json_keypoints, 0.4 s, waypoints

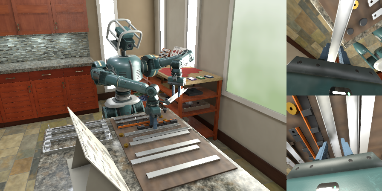R 599 -95 960, 0 0 -100, 98 -17 0, 42. L 451 181 1047, 0 0 -100, -87 -49 0, 29. Base. Camera 1538 -664 1524, -83 45 -33, 49 87 -3
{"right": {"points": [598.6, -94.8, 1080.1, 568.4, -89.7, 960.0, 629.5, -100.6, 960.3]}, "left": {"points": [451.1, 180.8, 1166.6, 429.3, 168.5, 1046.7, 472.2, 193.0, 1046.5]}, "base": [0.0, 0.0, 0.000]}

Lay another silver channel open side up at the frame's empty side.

{"right": {"points": [598.8, -94.2, 1059.2, 568.7, -89.2, 939.0, 629.8, -100.0, 939.3]}, "left": {"points": [451.2, 180.9, 1166.9, 442.1, 175.9, 1046.9, 459.5, 185.7, 1046.9]}, "base": [-0.1, 0.0, 0.000]}
